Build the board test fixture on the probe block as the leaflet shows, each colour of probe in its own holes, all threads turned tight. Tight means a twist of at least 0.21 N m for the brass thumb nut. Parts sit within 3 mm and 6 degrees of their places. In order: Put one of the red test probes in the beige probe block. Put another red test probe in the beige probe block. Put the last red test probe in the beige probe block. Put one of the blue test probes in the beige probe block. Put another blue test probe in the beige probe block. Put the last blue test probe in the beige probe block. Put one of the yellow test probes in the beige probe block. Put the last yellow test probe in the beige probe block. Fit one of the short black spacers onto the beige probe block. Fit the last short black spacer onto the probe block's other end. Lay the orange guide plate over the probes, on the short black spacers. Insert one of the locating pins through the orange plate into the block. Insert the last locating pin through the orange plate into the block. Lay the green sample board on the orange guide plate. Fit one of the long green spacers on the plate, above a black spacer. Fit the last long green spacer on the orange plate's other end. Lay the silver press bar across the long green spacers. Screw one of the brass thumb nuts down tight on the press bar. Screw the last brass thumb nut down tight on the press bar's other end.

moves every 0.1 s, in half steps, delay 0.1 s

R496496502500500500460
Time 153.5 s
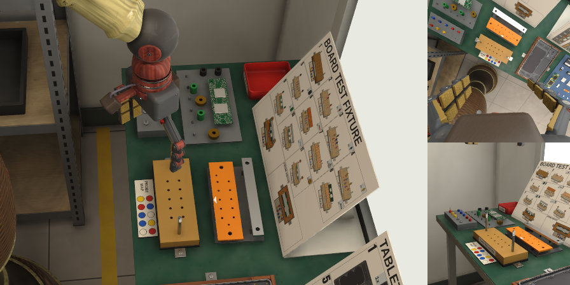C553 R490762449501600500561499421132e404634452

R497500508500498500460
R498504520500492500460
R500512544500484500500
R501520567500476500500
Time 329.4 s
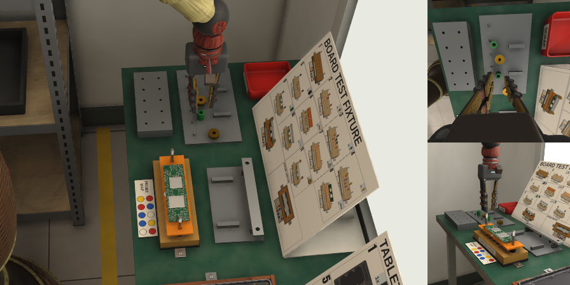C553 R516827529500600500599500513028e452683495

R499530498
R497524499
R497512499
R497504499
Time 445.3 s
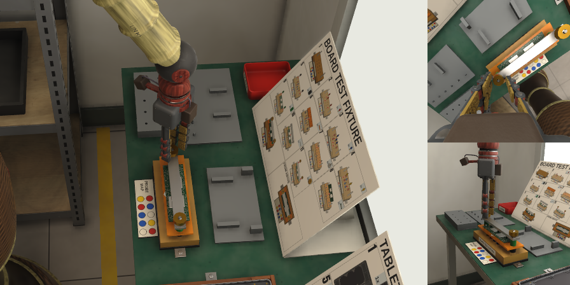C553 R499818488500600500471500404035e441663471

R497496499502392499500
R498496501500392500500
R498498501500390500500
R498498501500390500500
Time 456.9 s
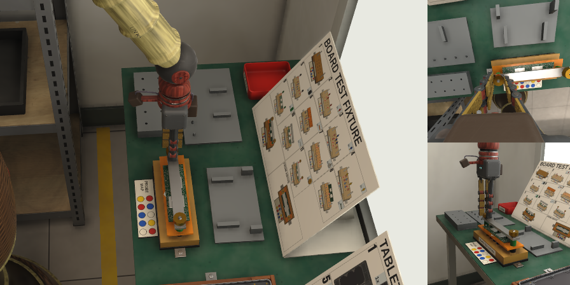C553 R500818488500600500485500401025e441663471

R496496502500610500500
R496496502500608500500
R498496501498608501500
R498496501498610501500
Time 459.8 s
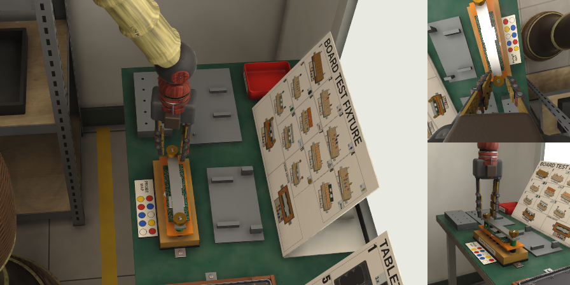C553 R500818488500600500401500485035e441663471

R498496501500442500500
R497498499500480500500
hold
R497496499500500500464
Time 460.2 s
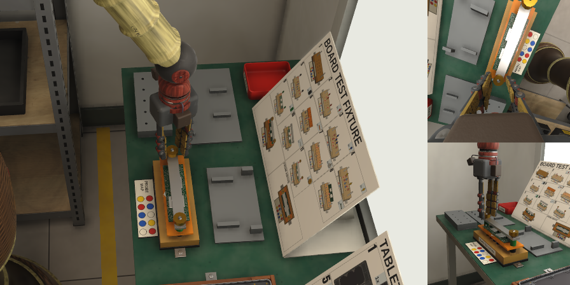C553 R500818488500600500413500451035e441663471

hold
hold
hold
hold
hold
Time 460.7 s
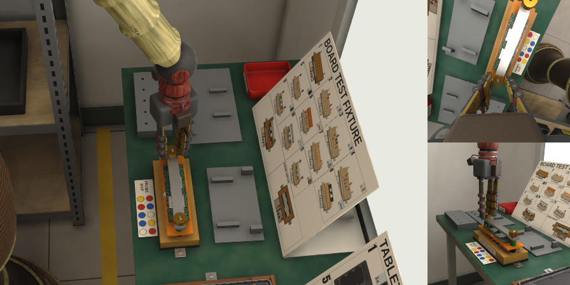C553 R500818488500600500413500451026e441663471

hold
hold
R498498501500506500500
R498498501500538500500
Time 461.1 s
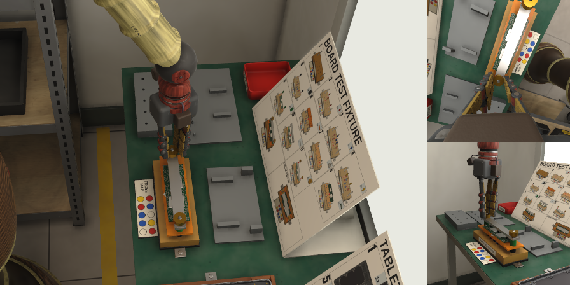C553 R500818488500600500413500451025e441663471

R498496501500574500500
R498496501500590500500
R497496499500592500500
R497498497499592498500
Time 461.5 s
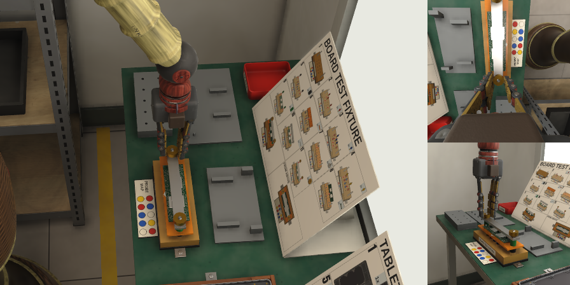C553 R500818488500600500400500503026e441663471

R497498497500586500500
R498496501500554500500
hold
hold
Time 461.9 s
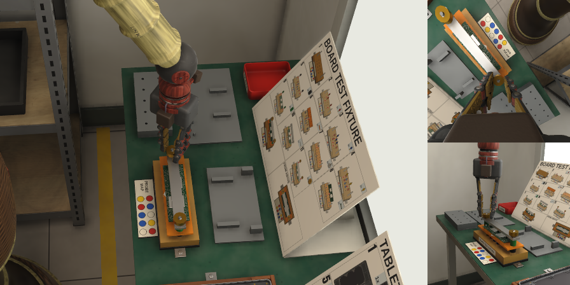C553 R500818488500600501413500550026e441663471

hold
R497498499500500500511
hold
hold
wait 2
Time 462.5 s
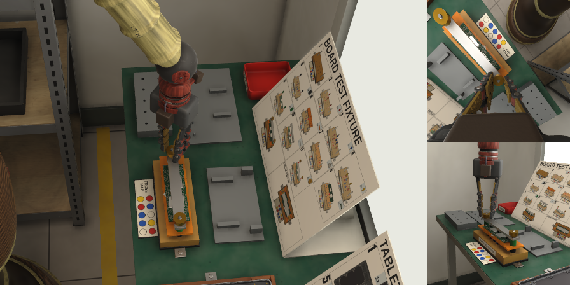C553 R499818488500600501413500550029e441663471

R497496499
hold
hold
R498496501499500498463
hold
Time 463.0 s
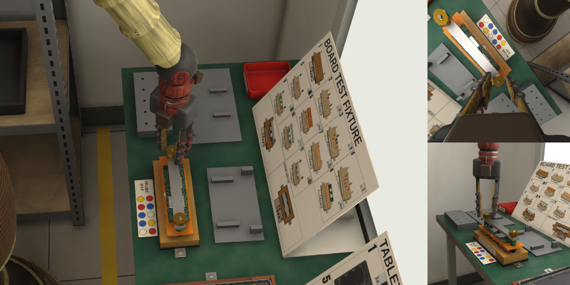C553 R499818488500600500413500550036e441663471

hold
hold
hold
hold
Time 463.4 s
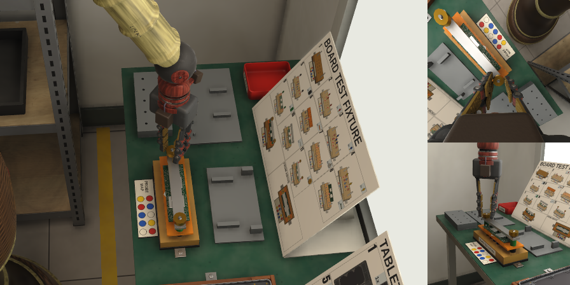C553 R499818488500600500413500550026e441663471

hold
hold
R497496499500506500500
R497496499500536500500
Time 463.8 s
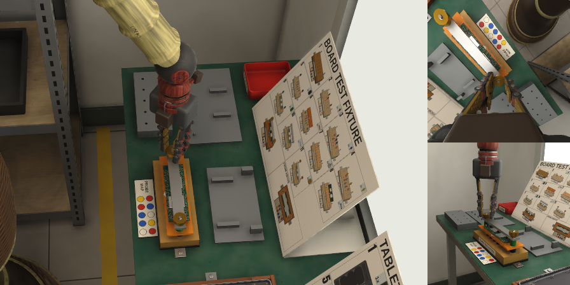C553 R499818488500600500414500551025e441663471

R497496499500564500500
R497496497500550500500
hold
hold
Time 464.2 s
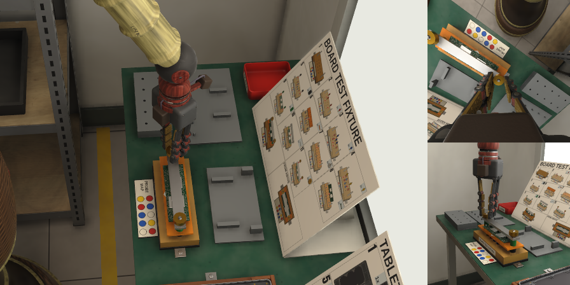C553 R500818488501600501433500575025e441663471

hold
R495496498498502501511
hold
hold
hold
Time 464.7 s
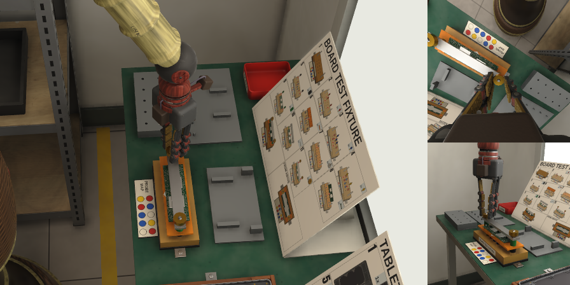C553 R500818488501600500434500575027e441663471

hold
R498498501
hold
hold
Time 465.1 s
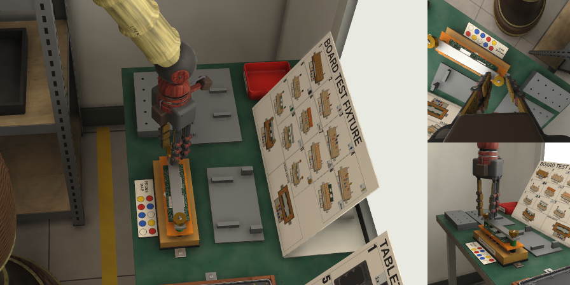C553 R500818488500600500434500575036e441663471

hold
R497486499
R497472499500500500540
R498450501500500500540
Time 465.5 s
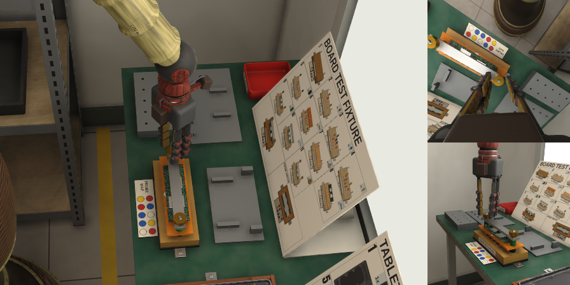C553 R499815488500600500434500575036e440661471

R498432501500500500540
R498420501500500500540
R497418499500500500540
R500426500500500500540
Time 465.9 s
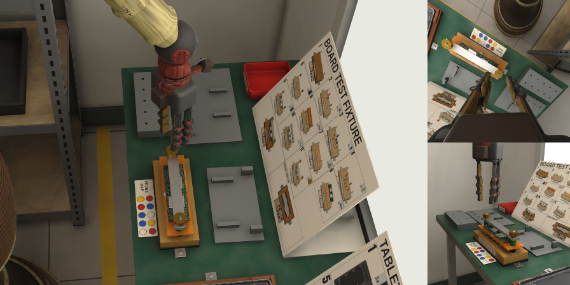C553 R499800488501600500434500575047e431652469

R498442501
R498462501
R500476500
hold
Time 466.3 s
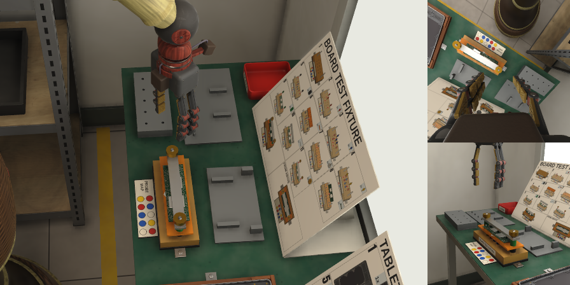C553 R500791488501600500434500575079e427648468

R497496499
hold
R496496500
hold
hold
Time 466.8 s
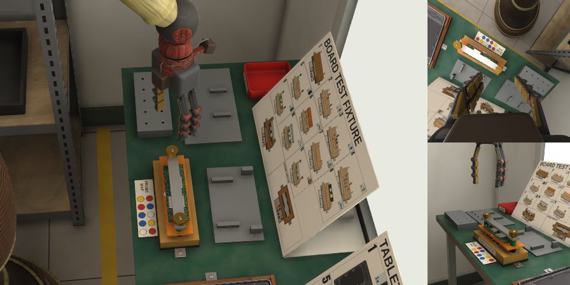C553 R499790488501600500434500575080e427648468

hold
hold
hold
hold
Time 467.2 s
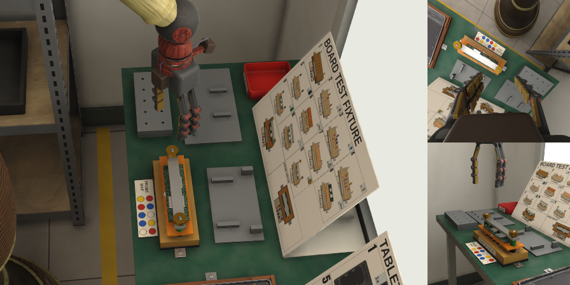C553 R499790488500600500434500575080e427648468

hold
hold
hold
hold
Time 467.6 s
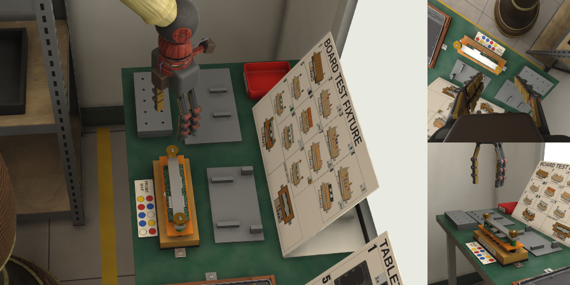C553 R499790488500600500434500575080e427648468

done
